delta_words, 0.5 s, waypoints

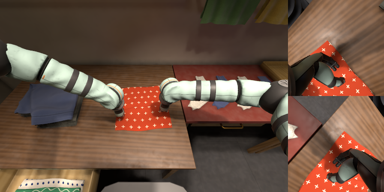R 104 511 380, 4 59 81, -17 80 -58, 30, tips 13 18 104, 18 61 106, 3 61 106. L -124 512 352, -7 59 80, -18 -80 57, 30, tips 12 -18 104, 18 -61 106, 3 -61 106. Base. Head 0 41. Camera 1331, 0 77 63, 100 0 0

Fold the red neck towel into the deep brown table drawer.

R left 7 up 8 away 26 tipnear 1 cw 30 tipleft 16 open 1t500500500i500500500m500500500 L right 5 up 8 away 29 ccw 30 tipright 16 open 1t500501500i500499500m500499500 B500500500
